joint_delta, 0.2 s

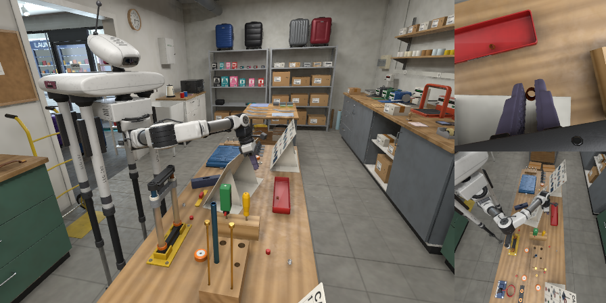R joints 22 104 -89 105 -93 78 60, 723 283 232, 31 13 -94, 42 -91 1, 13. Torso joints 682. Base. Camera 1246 -590 685, -58 73 -35, 79 61 -3

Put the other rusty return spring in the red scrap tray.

R427475463422471481495487 B500500500
